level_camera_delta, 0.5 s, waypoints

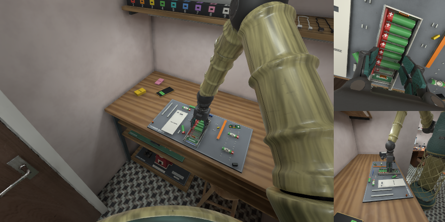R 199 733 637, 0 100 0, 86 0 -51, 64. Base. Camera 797, 0 69 72, 100 0 0

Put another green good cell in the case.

R500509499500499500510 B500500500
